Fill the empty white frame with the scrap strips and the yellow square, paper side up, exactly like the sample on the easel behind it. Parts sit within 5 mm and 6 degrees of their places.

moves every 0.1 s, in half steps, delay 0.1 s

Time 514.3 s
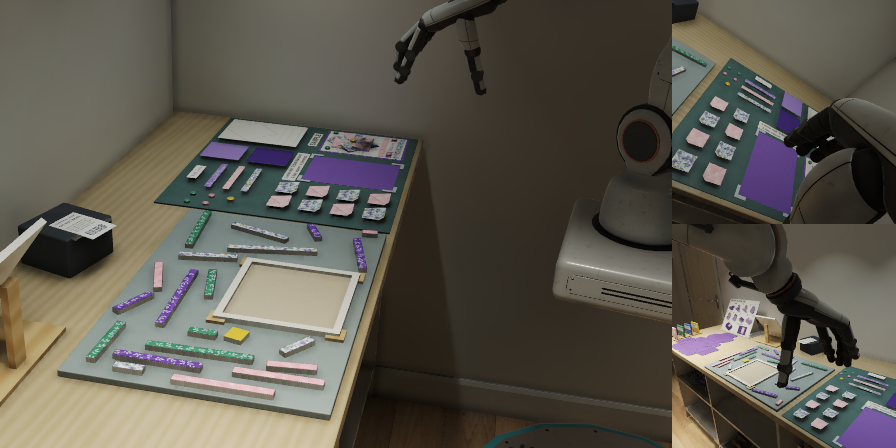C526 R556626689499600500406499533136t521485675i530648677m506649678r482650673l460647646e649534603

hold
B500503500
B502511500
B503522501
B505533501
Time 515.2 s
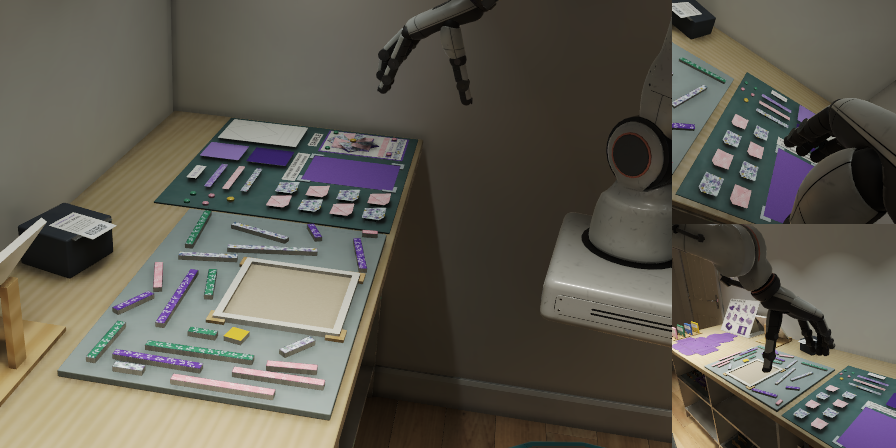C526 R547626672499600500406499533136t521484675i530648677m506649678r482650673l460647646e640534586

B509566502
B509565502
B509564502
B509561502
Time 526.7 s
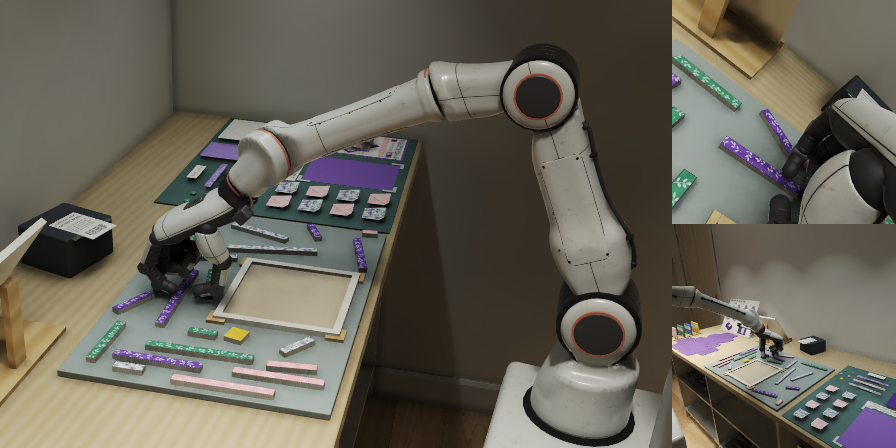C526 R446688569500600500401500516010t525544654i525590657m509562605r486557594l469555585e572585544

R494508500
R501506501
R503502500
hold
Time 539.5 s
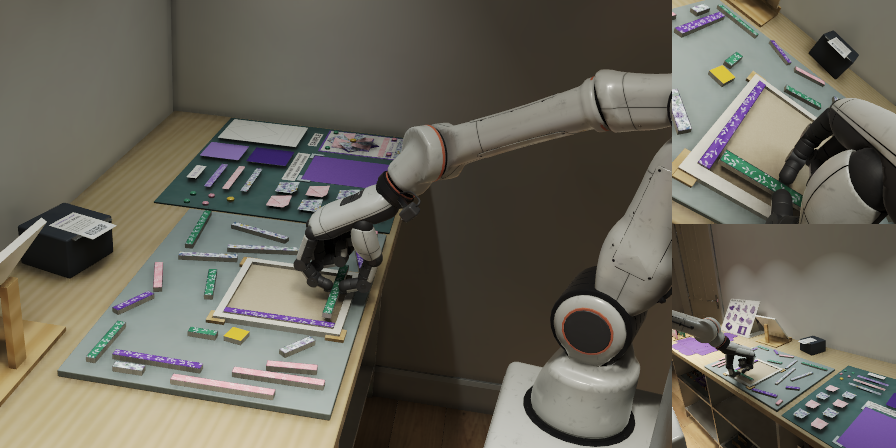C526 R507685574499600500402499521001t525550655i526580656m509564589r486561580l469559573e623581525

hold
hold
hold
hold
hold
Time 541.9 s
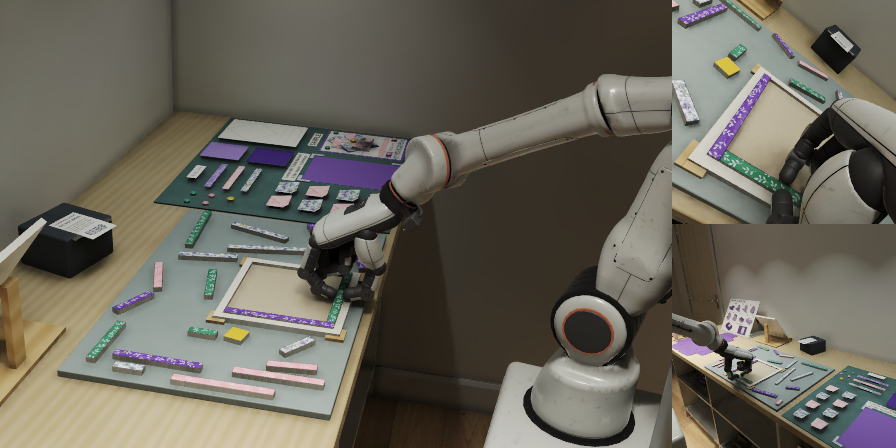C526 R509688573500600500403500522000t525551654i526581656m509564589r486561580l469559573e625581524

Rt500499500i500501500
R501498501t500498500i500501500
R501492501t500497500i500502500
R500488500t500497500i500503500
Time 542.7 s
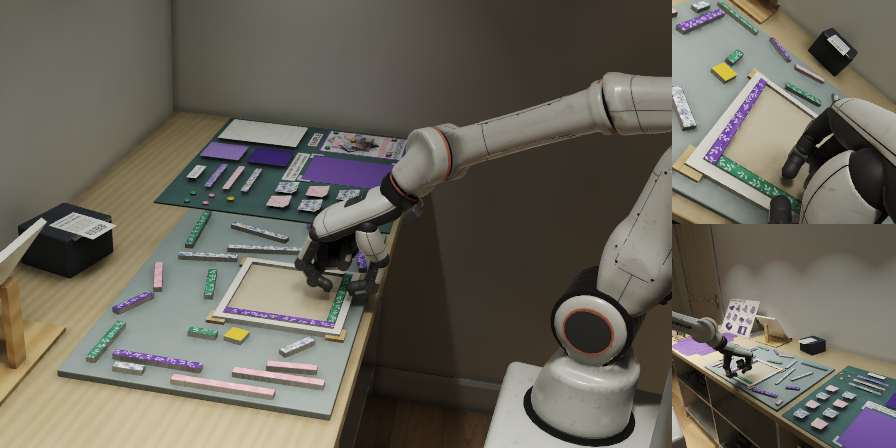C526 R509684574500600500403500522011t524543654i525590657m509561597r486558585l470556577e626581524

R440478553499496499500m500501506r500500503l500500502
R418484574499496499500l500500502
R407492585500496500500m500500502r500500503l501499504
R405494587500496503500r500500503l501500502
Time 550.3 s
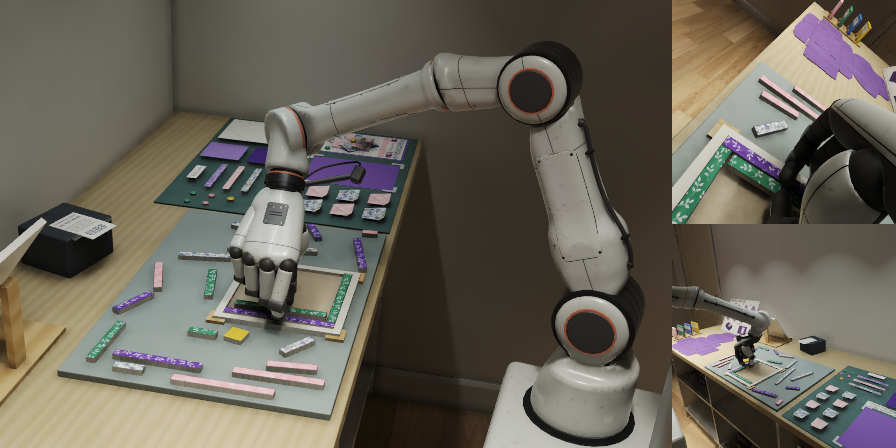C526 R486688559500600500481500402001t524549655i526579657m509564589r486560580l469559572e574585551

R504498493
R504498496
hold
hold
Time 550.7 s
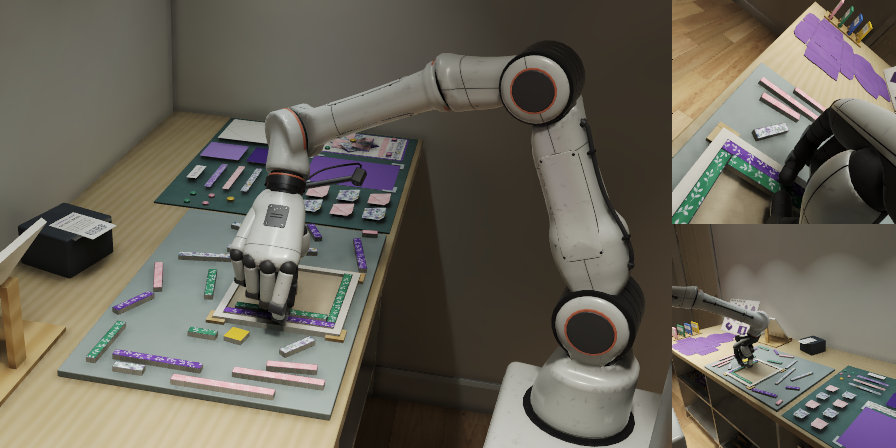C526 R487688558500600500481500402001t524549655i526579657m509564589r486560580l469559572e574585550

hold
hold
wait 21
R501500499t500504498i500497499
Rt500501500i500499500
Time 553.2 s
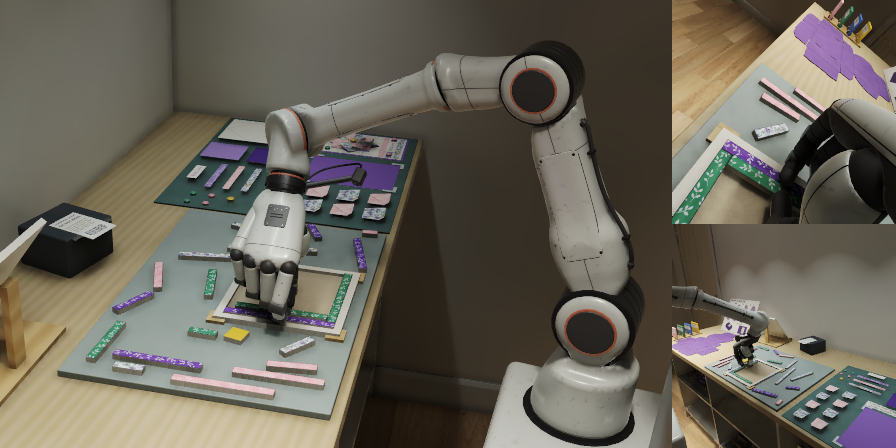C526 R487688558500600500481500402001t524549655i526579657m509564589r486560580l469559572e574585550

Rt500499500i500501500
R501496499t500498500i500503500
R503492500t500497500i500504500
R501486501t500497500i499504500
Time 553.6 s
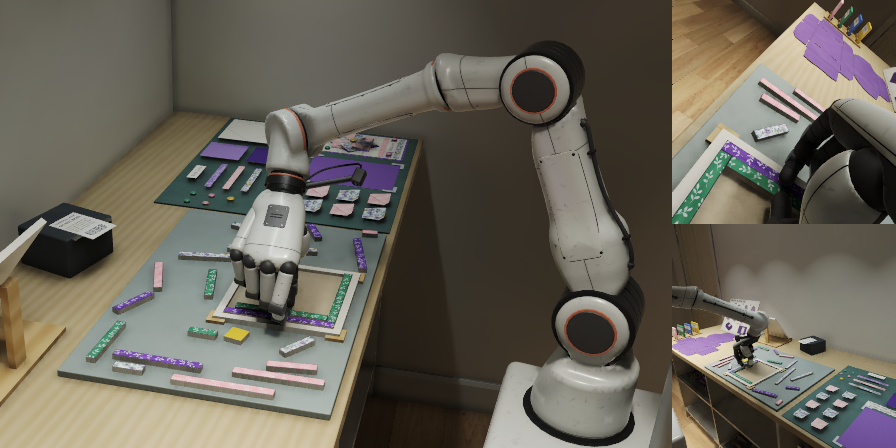C526 R487688557500600500481500402004t524547655i526580657m509564589r486560580l469559572e574585550

R501482501t500493500i499510500m500498507r500498505l500500503
R499478499t500495500i499509500m500499508l500499505
R487474488t500497500m499499508r501496507l501497508
R470472474m499500508r500499508l501498505
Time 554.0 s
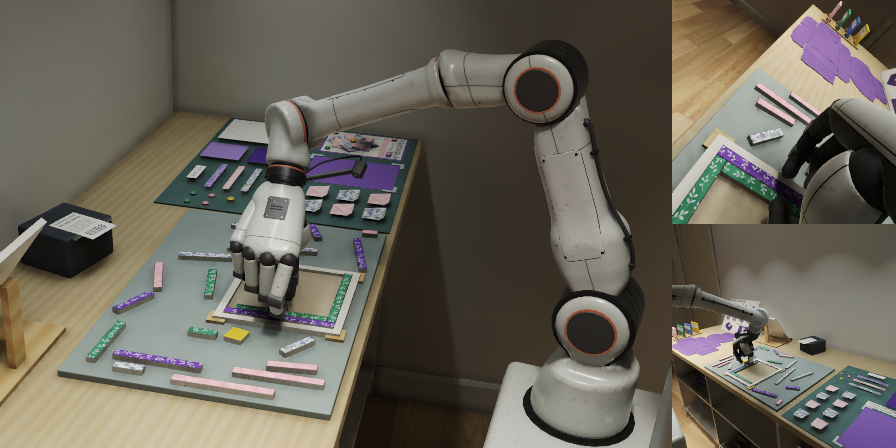C526 R486684557500600500481500402014t524541655i525590657m509563596r486558585l468558576e575584550

R445480456m500499508l500500504
R425488442r500501505l500500502
R414496434m500500503r500500503l501500502
R412500429500500503500l501500502
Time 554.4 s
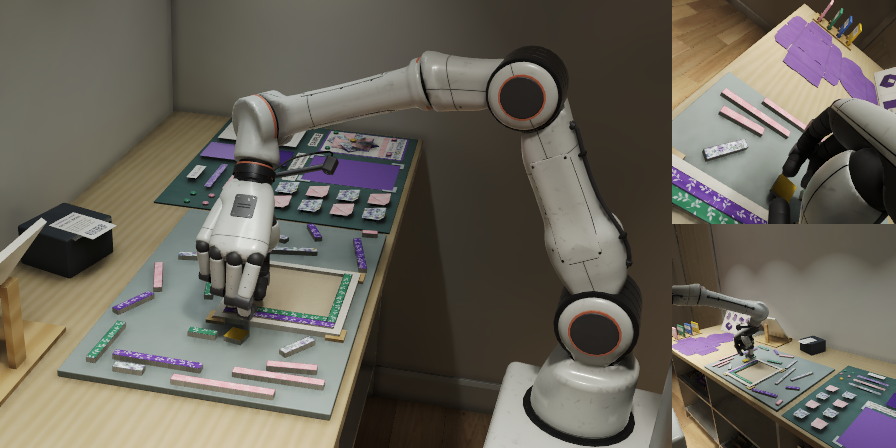C526 R473680547501600500481500402014t524541655i525591657m509562604r486557592l469557582e569587549

R411508428m500500501l501500502
R412512429m500500501l500499501
R418518435l500499501
R431520445
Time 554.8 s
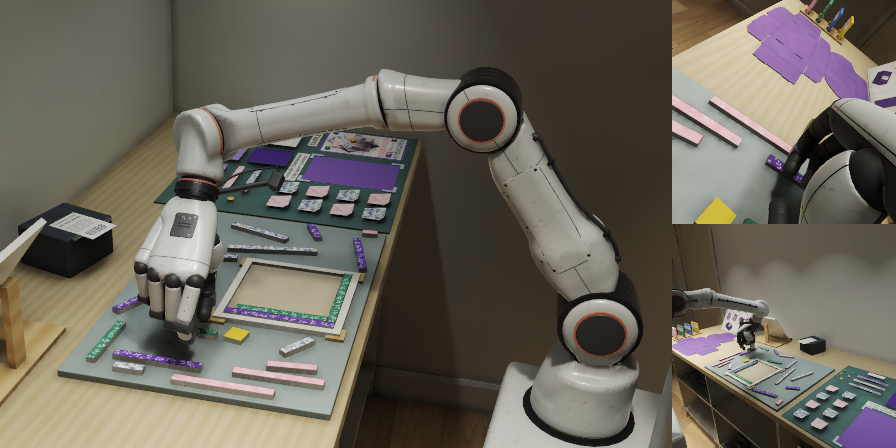C526 R454682531502600501481501402014t524541655i525591657m509562605r486557594l469556584e555594546

R451522461
R468522475
R486512489
R497502497
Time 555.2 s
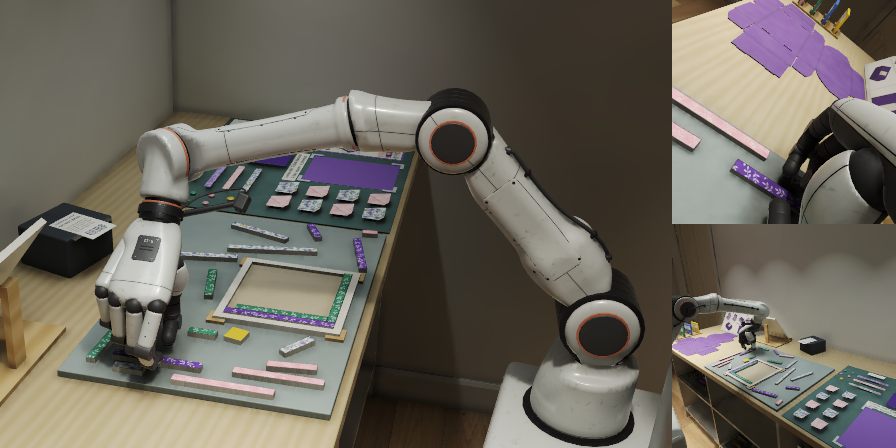C526 R444687523501600500481501402014t524541655i525591657m509562605r486557594l469556584e545602544

hold
hold
hold
hold
R503498503
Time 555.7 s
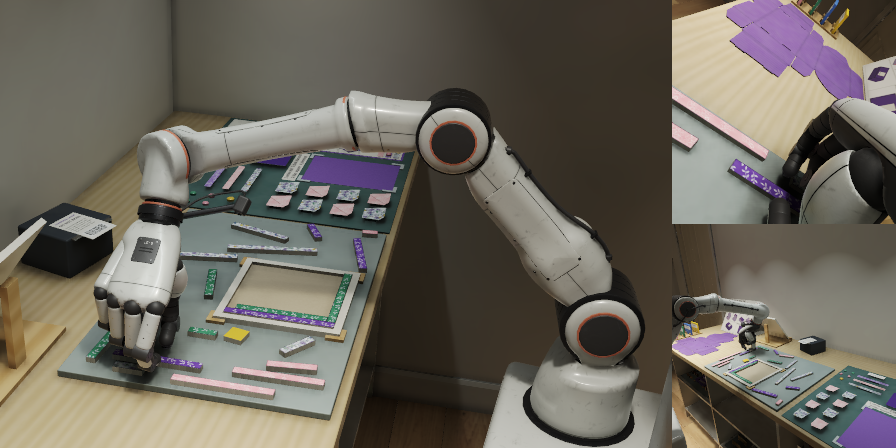C526 R443687523500600500481500402014t524541655i525591657m509562605r486557594l469556584e545602544

hold
R503498503
hold
hold
R503502500t500503500i500497500
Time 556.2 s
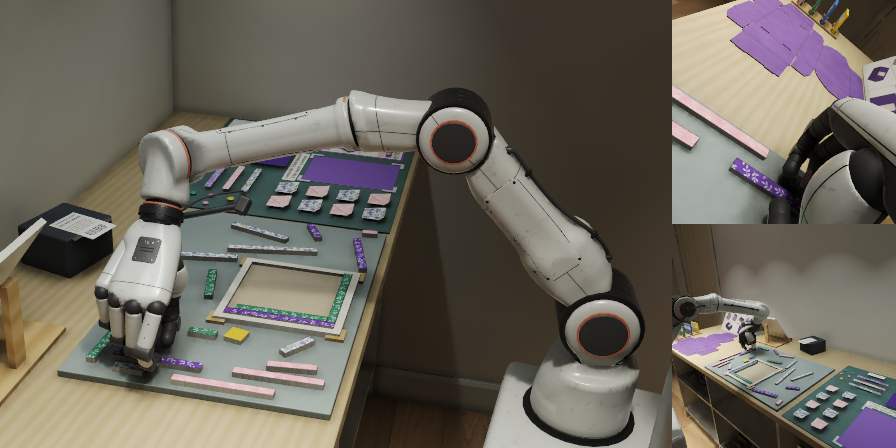C526 R444687523500600500481500402014t524541655i525591657m509562605r486557594l469556584e545602544

R504506501t500505500i500495500
R504508501i500495500
R503506500t500504500i500495500
R503504500i500494500
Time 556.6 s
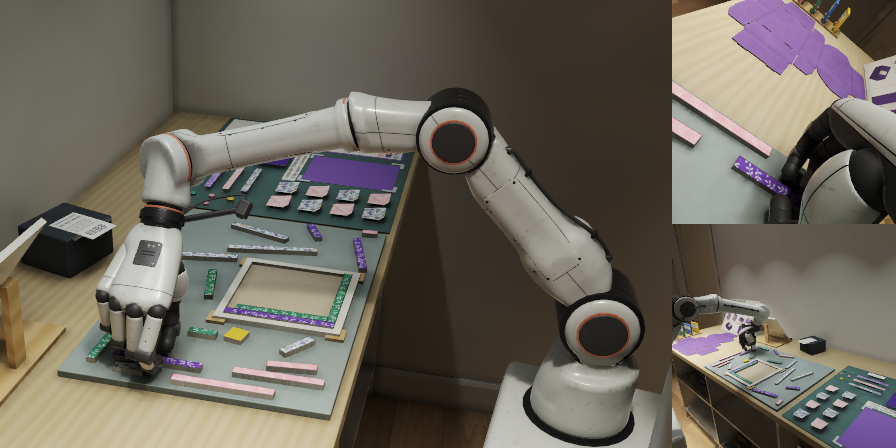C526 R444689523500600500481500402007t524546655i525587657m509562605r486557594l469556584e545602544

R503502500t500502500i501494500
R501500501t500503499i501494499
Rt500504499i501494499
Rt500504500i500495500
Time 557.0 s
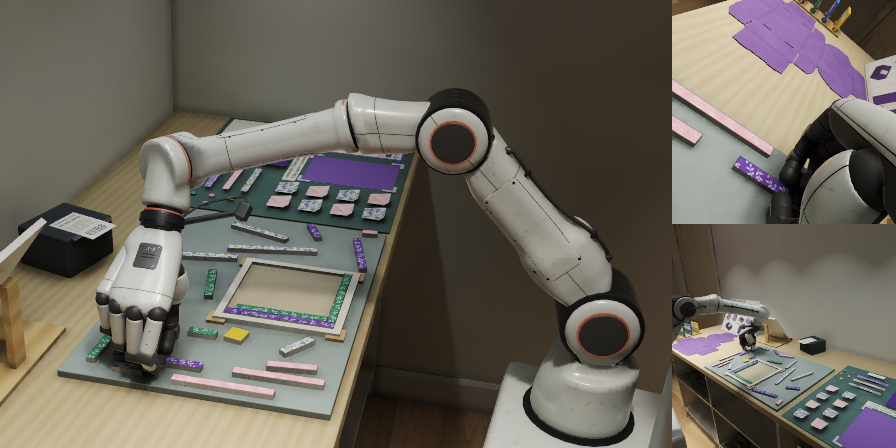C526 R444690523500600500481500402001t524549655i526580657m509562605r486557594l469556584e545602544

R501498501t500499500i500499500
Rt501502499i501498498m500500499r500500499l501500499
Rt501504497i501496496m500500496r500500496l501500496
Rt501505497i501495497m500499495l501501496
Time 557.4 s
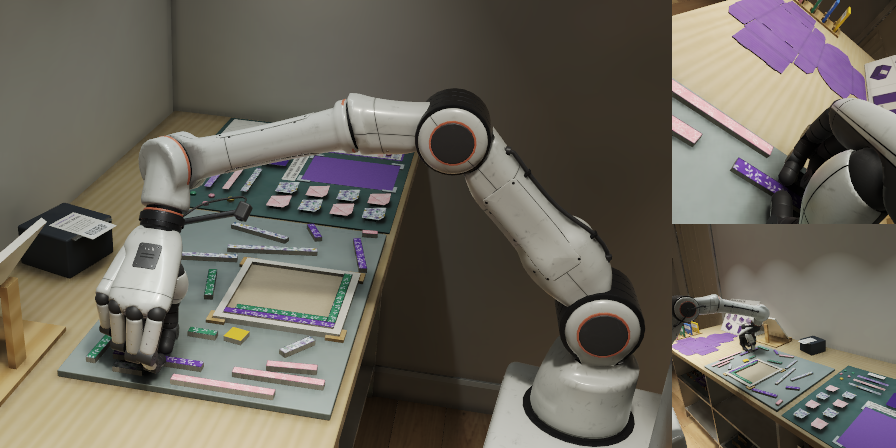C526 R444690523500600500481500402000t524549655i526579657m509562605r486557593l470556584e545602544

Rm500500495r500500496l501501496
Rt501507498i501494498m500500495r500500496l501501497
Rm500500496r500500496l501501497
Rm500500496r500501496l500501497
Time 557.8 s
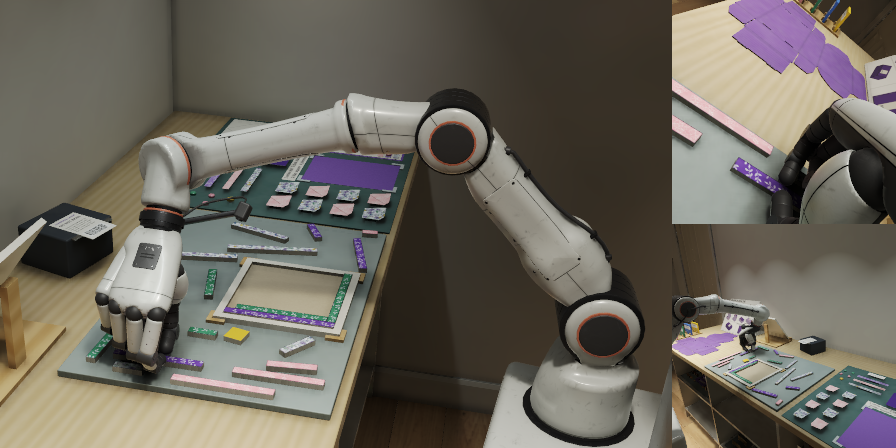C526 R444690523500600500481500402000t524549655i526579657m509562598r486557588l470557578e545602544

Rm500500496r500501496l500501497
hold
Rm500500496r499501496l500501497
R501496501
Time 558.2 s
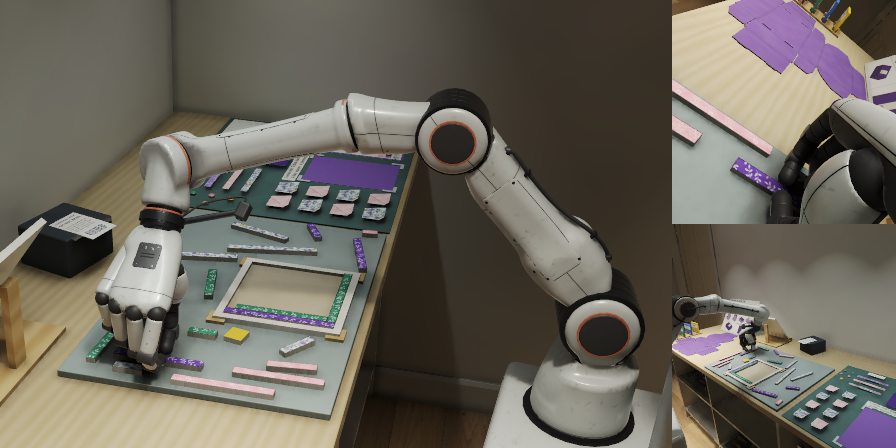C526 R444690523500600500481500402000t524549655i526579657m509562594r486557584l470558575e545602544

R501492501m500501497r499502497l500501498
R501484501
R504476501500502500500m500502498r500502499
R517472511500512500500
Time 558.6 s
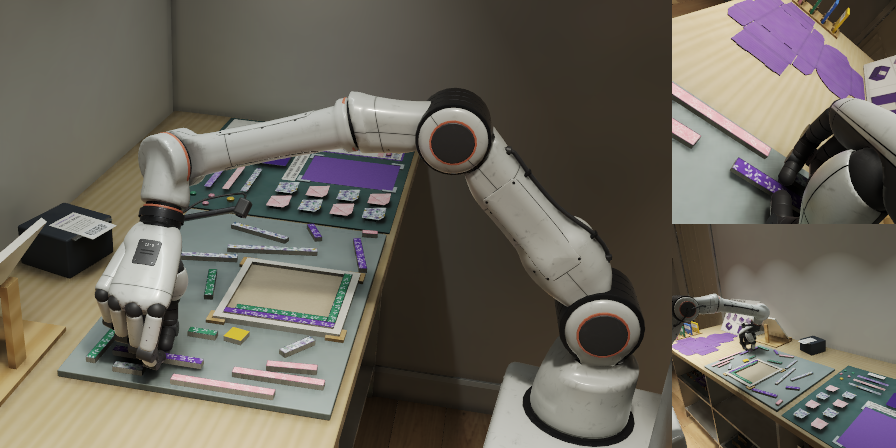C526 R444688523500600500481500402000t524549655i526579657m509563590r486559580l469559573e545602544

R533470526500524500500t501506497r500502499
R555472547500538500500
R570478560500550500500
R582482568500560500500
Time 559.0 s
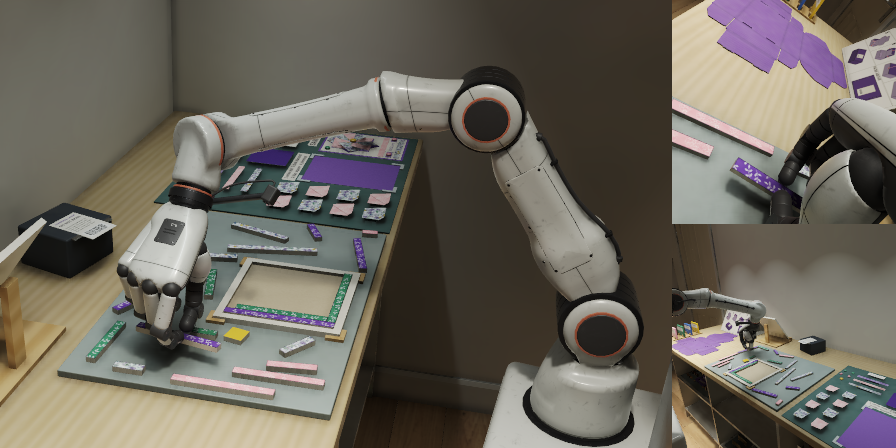C526 R452682531500600500460500408001t525549655i526579657m509564589r486561580l469559573e556593544

R588486571501564501500
R592490575501566501500
R590494573503566500500
R588498573501564499500
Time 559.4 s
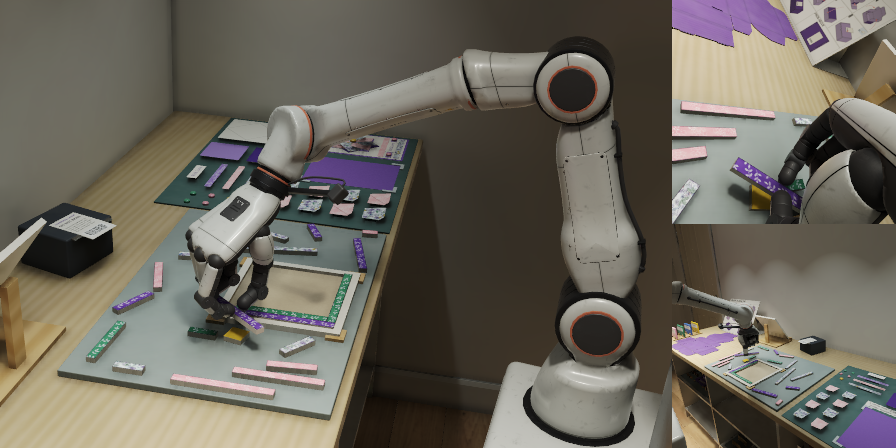C526 R471680546499600499421499439001t525549655i526579657m509564589r486561579l469559573e583581542

R586502572501564499500
R588506573503566497500
R586508572503564497500
R578510566504558499500
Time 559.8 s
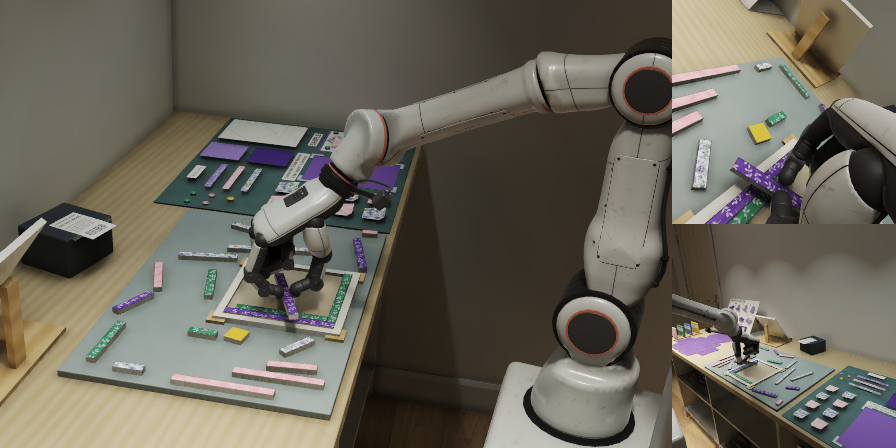C526 R489681562499600498401499484001t525549655i526579657m509564589r486561579l469559573e606578535

R569512558506550497500
R552514544504538496500
R533516529503524497500
R516512515503512497500
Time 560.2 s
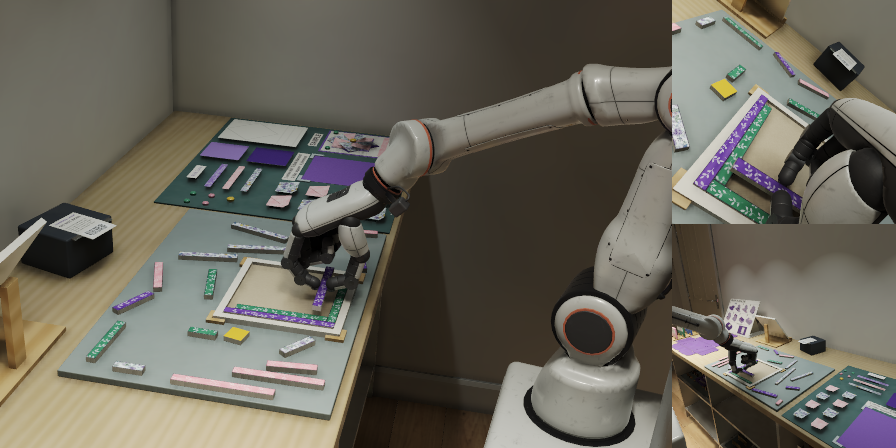C526 R503684573498600499402499519001t525549655i526579657m509564589r486561579l469559573e620580527

hold
R499498501
hold
hold
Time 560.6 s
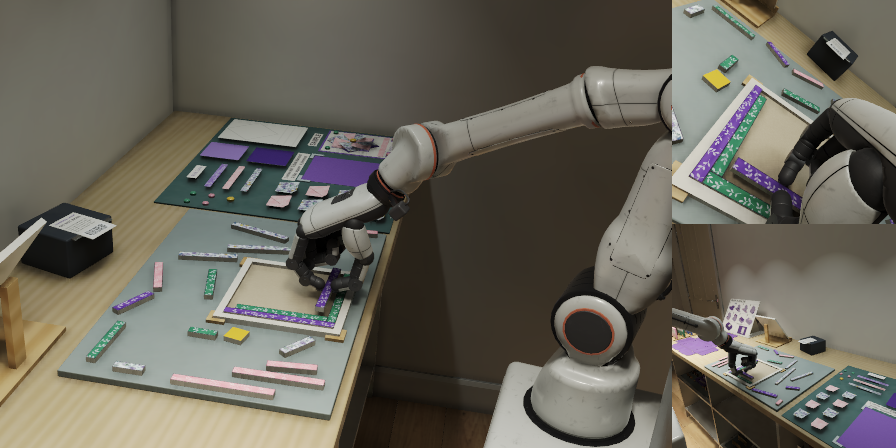C526 R504685575499600500402499522001t525549655i526579657m509564589r486561579l469559573e621580527

R500500500501500499500
R500502500501498499500
R499506501
R500510503500498500500
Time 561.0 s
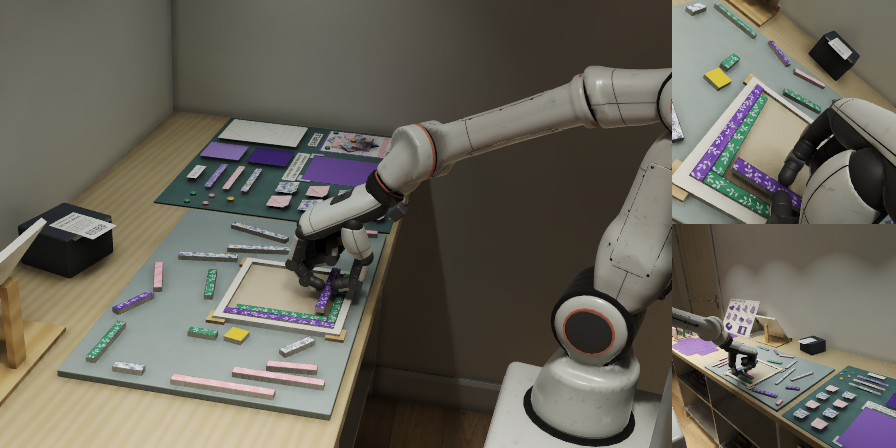C526 R504685575500600500402500521001t525549655i526579657m509564589r486561579l469559573e620580527

R501512501
R503510500
R508506497
R510500496
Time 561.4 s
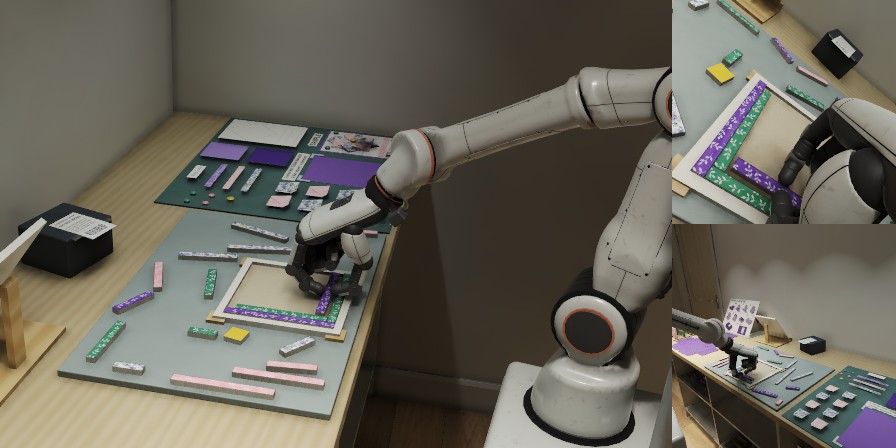C526 R504688575500600500402500520001t525549655i526579657m509564589r486561579l469559573e619580528

R508498494
hold
R501500499
hold
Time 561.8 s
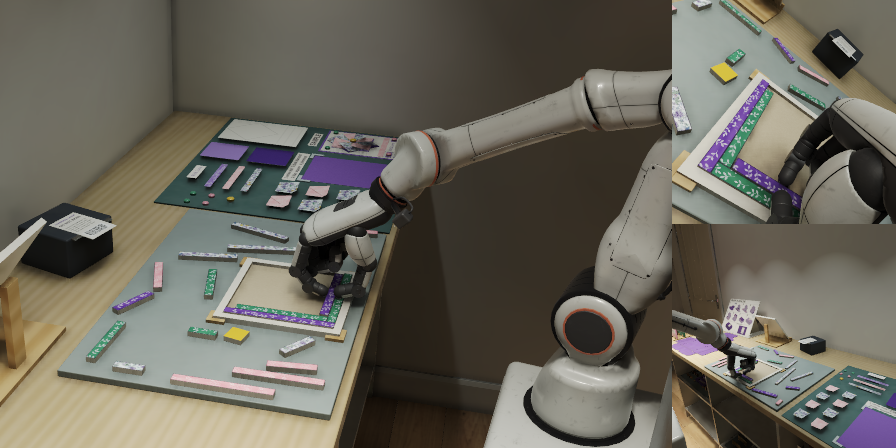C526 R505688574500600501402500520001t524549655i526579657m509564589r486561579l469559573e621580527

hold
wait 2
R501500499
hold
R501500499
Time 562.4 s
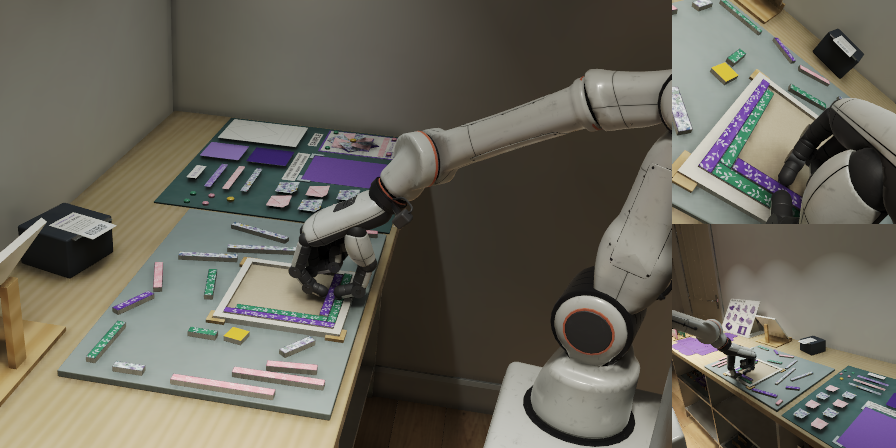C526 R505688574500600500402500520001t524550655i526579657m509564589r486561579l469559573e621580527

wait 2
Rt500504498i500497498
R501502499t500501500i500499500
Rt500499500i500501500
R501498501t500498500i500502500
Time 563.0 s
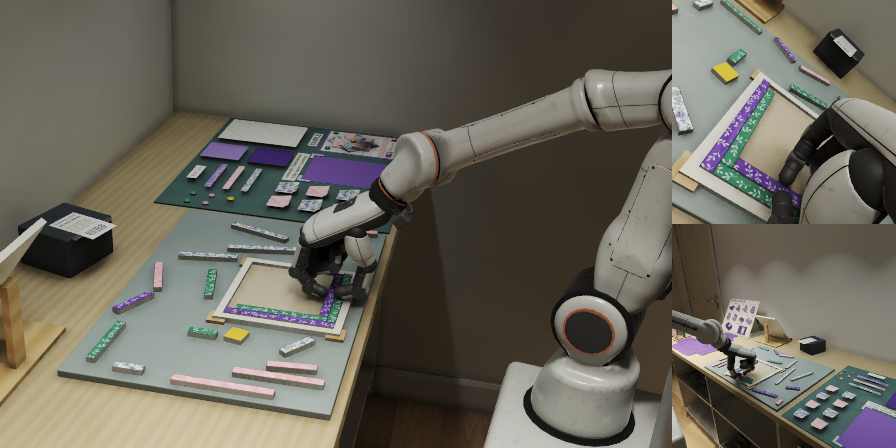C526 R505688573500600500402500520001t524550655i526580657m509564589r486561579l469559573e621580527

R501492501t500497500i500503500
R500486500t501496500i500504500m500500501r500500501l500500501
R500482500t501492500i499509500m500499507r500499502l500500504
R501480504500498500500t500494500i498509499m500497510r500497509l501497507
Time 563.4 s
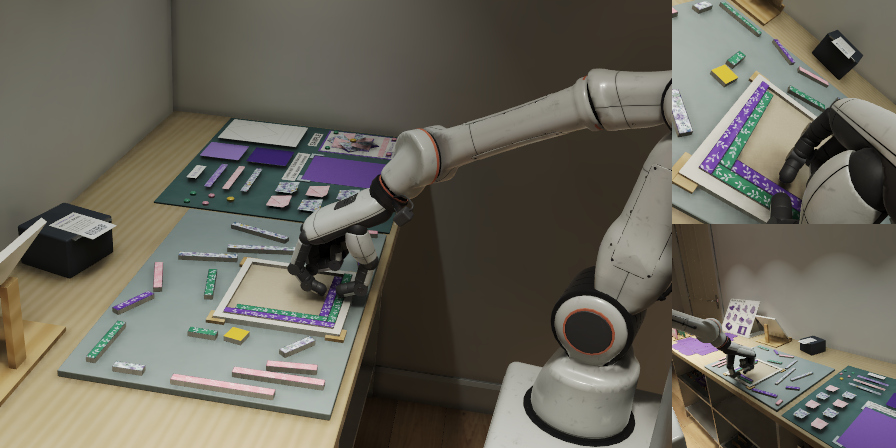C526 R505686573500600500402500520006t524546655i526584657m509564590r486561580l469560573e622580526

R506476520500496500500t500497500m500498511r500498506l500498504
R513474541500492500500m500500508r500496506l501497506
R522480569497488500500m500501506r500498505l501498504
R529492591497482500500l501498504
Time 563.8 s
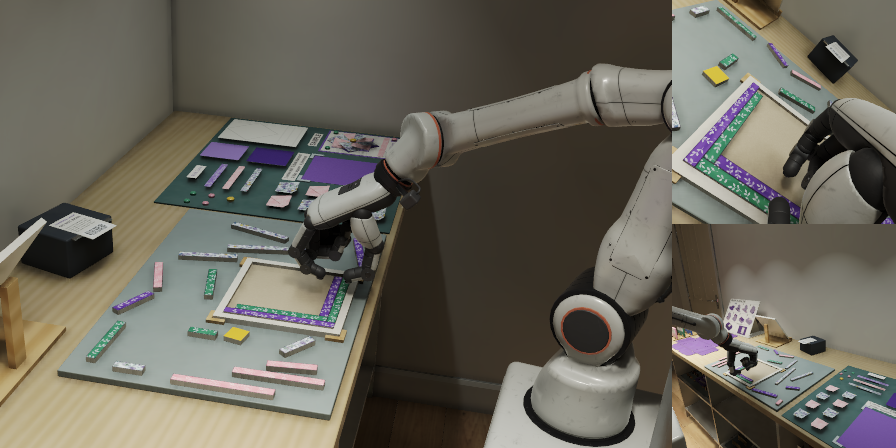C526 R507681579500600501401500516014t525542655i524592656m509562602r486557588l469556580e622580525

R533504607499480499500r500500503l501500503
R536510612501480499500r500501502
R534518605501480499500r500501502
R530522593501482499500m500500501
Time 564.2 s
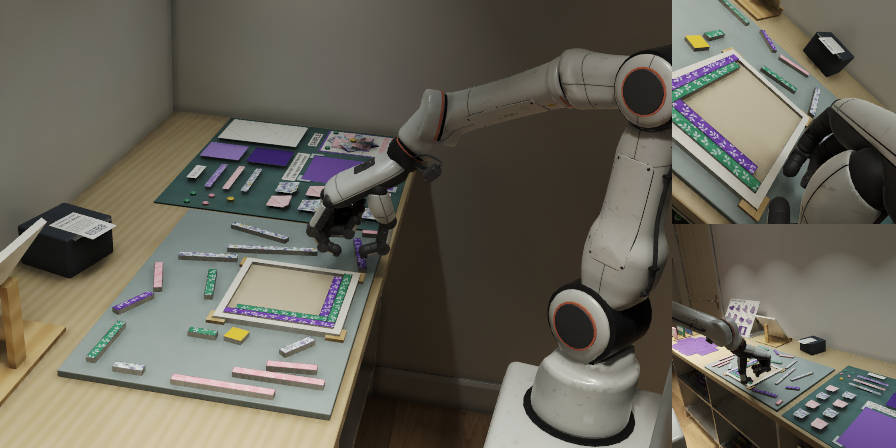C526 R514682602499600500400499501014t525542655i524592657m509562605r486556593l470555584e609578531

R522526566501488499500
R516524544501492499500
R507516521
hold
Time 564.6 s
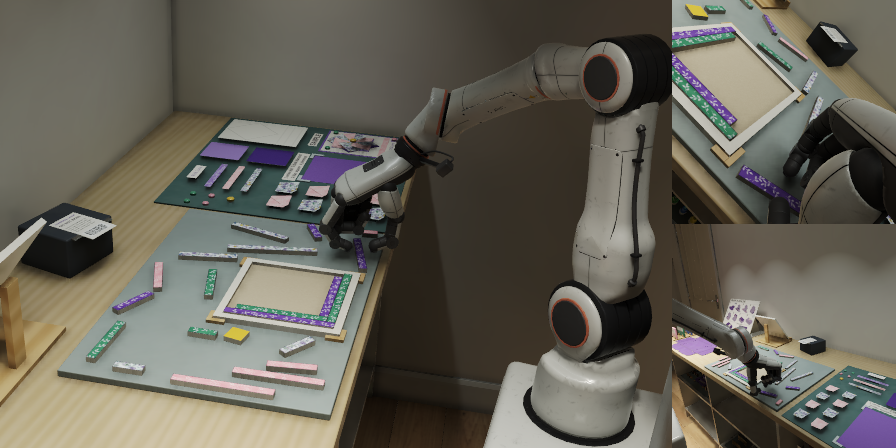C526 R519687616500600499400500492014t525542655i524592657m509562605r486557593l470556584e600579543

hold
hold
hold
hold
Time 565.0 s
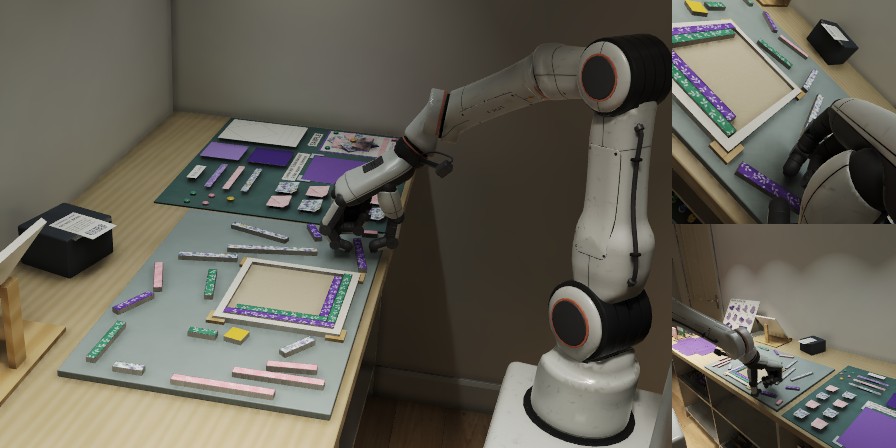C526 R519687616500600500400500493014t525542655i524592657m509562605r486557593l470556584e600579544

R501502499t500505500i501495500
R501506496
R500508497i501495500
R500508500t499502500i500495500
R500506500i500495500
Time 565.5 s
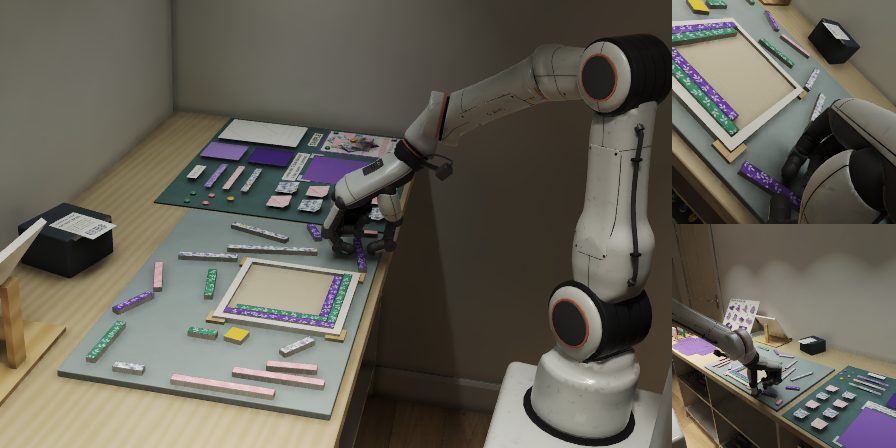C526 R519689615500600500400500493007t525546655i525587657m509562605r486557593l470556584e600579544

R501504499t500502500i500495500
Rt500503500i500495500
R501500501t501504500i501495500
Rt500504500i501495500
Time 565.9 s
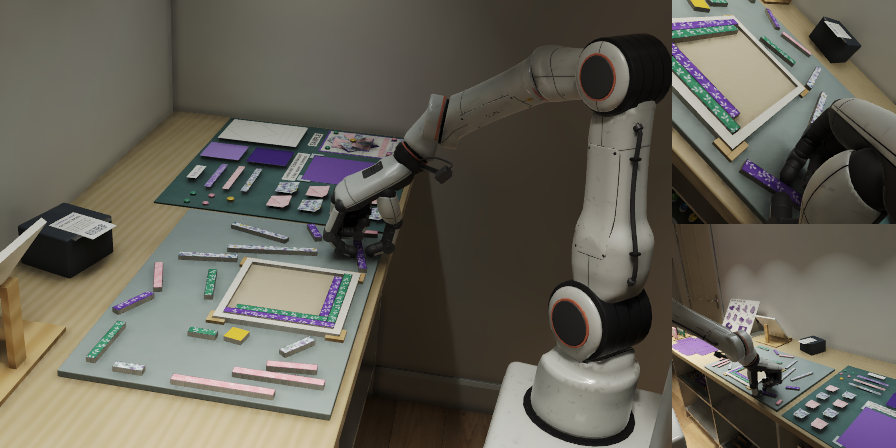C526 R519690615500600500400500493002t524548655i526582657m509562605r486557593l470556584e599579545

Rt500500499i500499500
Rt500502498i500498498m499500499
Rt501504497i501496497m500500496r500501496l500500497
Rt501506497i501494497m500499495r500500496l501500496
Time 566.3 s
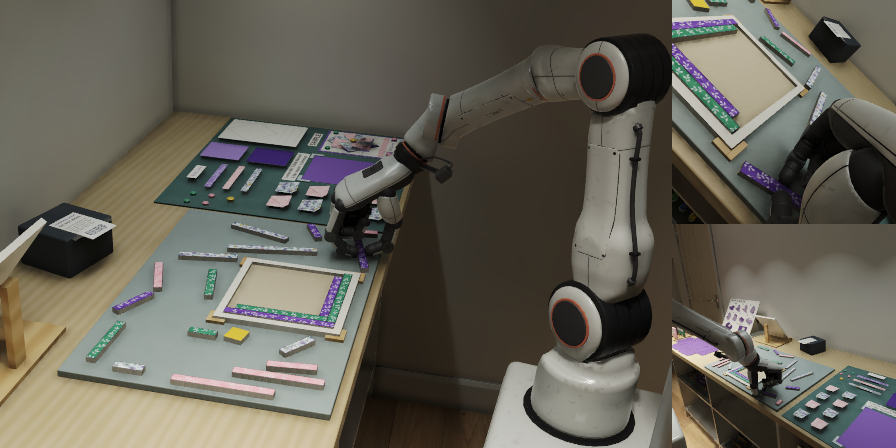C526 R519690616500600500400500493000t524549655i526580657m509562605r486557593l470556584e599579545

R500496500m500500495r500500496l501501496
R500492500t501507497m500500495r500500496l501501496
R500484500m500500496r500500496
R500478497m500500496r500501496l500501497
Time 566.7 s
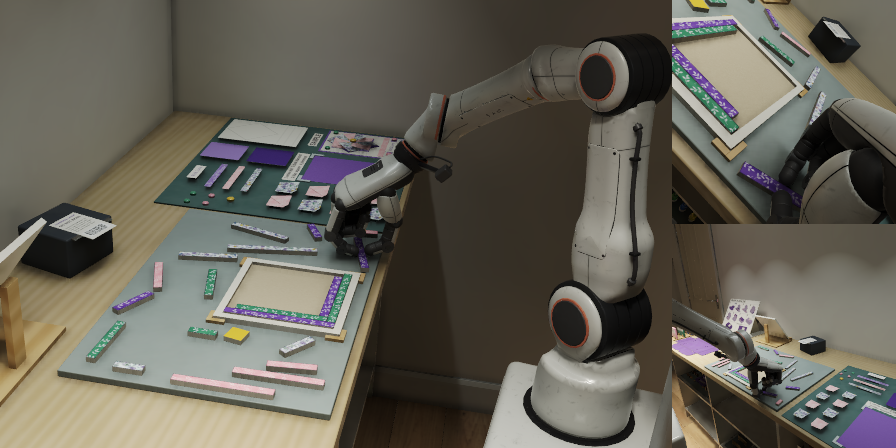C526 R519689616500600500400500493000t524549655i526579657m509562599r486557588l470556580e599579545

R493472485500490500500m500500496r499501496l500501497
R481470468500478500500
R466472445500462500500m500500496r499501496l500501497
R453478427500448500500
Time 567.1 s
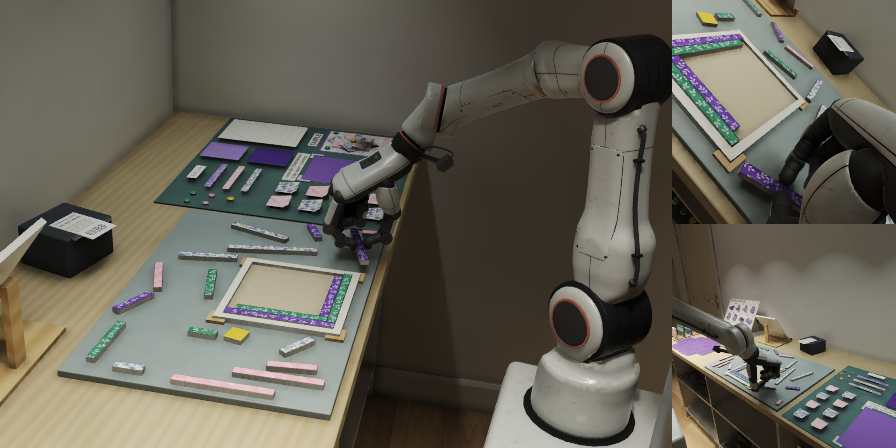C526 R517684612500600500401500485000t524549655i526579657m509562594r486558583l470558576e600578543

R448486416497440500500m500501497r500502497l500501497
R446490412497438500500
R446496412497438500500m500502498r500502499
R443500409497436500500
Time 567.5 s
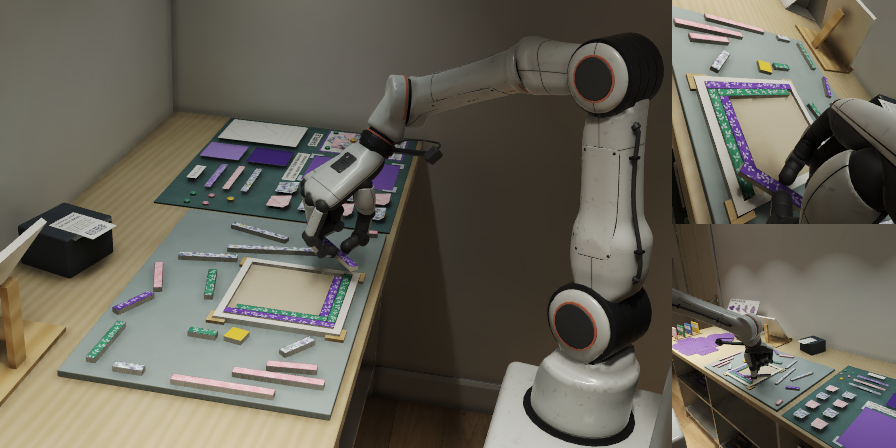C526 R508680598500600501413501450000t524549655i526579657m509563590r486559580l469559573e596579546

R445506410497436500500
R446508412497438500500
R452512420496444501500
R458516431494452500500
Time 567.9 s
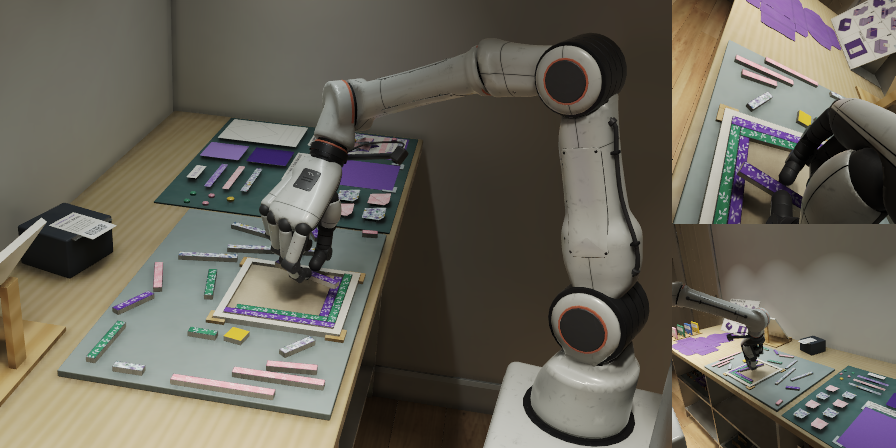C526 R494681576500600502451502413001t524549655i526579657m509564589r486560580l469559572e585581550

R469518451497464500500
R480518466497476500500
R493510485
hold
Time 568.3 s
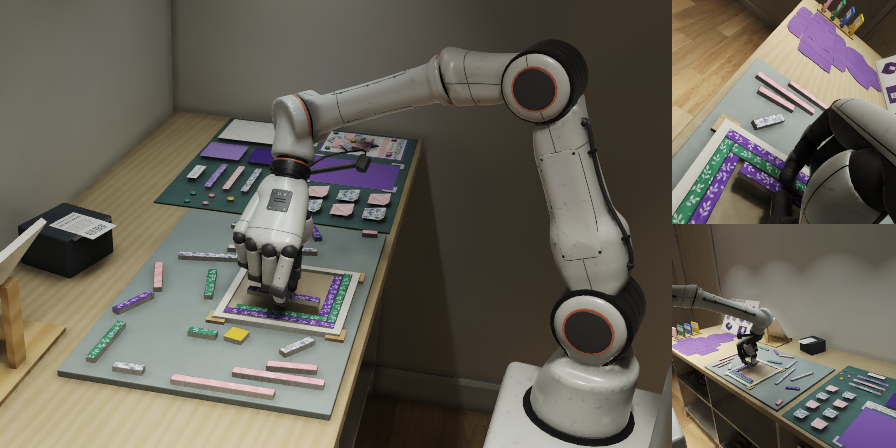C526 R487685564500600501478501402001t524549655i526579657m509564589r486560580l469559572e575585552

R501498501499500501500
hold
R503500500
R504504499
